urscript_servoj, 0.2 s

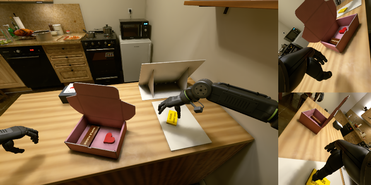R joints 81 61 -85 107 101 -54 -27, 491 -179 960, 0 0 -100, 37 93 0, 81, tips 13 -8 104, 17 87 105, 3 86 105, -11 87 103, -23 85 88. L joints 86 107 -93 120 104 -50 -28, 371 406 965, 0 0 -100, -82 57 0, 30, tips 12 -18 104, 18 -61 106, 3 -61 105, -10 -61 103, -23 -63 91. Torso joints 714. Base. Head -4 39. Camera 138 -5 1396, 77 -5 -63, -7 -100 0
servoj([1.4070, 1.0624, -1.4830, 1.8687, 1.7627, -0.9488, -0.4777]) # right
rq_move(0) # right
set_thumb([0.013, -0.008, 0.104]) # right
set_index([0.017, 0.087, 0.105]) # right
set_middle([0.003, 0.086, 0.105]) # right
set_ring([-0.011, 0.087, 0.103]) # right
set_little([-0.023, 0.085, 0.088]) # right
servoj([1.5040, 1.8626, -1.6276, 2.0990, 1.8214, -0.8640, -0.4935]) # left
rq_move(160) # left
set_thumb([0.012, -0.018, 0.104]) # left
set_index([0.018, -0.061, 0.106]) # left
set_middle([0.003, -0.061, 0.105]) # left
set_ring([-0.010, -0.061, 0.103]) # left
set_little([-0.023, -0.063, 0.091]) # left
set_torso([0.714])
set_base([0.000, 0.000, 0.0000])
set_head([-0.0668, 0.6805])

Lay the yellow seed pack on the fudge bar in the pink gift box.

servoj([1.3884, 1.0259, -1.4498, 1.6273, 1.8667, -1.0094, -0.6949]) # right
set_thumb([0.013, -0.007, 0.104]) # right
set_index([0.017, 0.086, 0.105]) # right
set_ring([-0.010, 0.087, 0.102]) # right
set_little([-0.023, 0.086, 0.087]) # right
servoj([1.5042, 1.8626, -1.6269, 2.0990, 1.8217, -0.8652, -0.4932]) # left
rq_move(159) # left
set_thumb([0.013, -0.018, 0.104]) # left
set_base([0.000, 0.000, 0.0002])
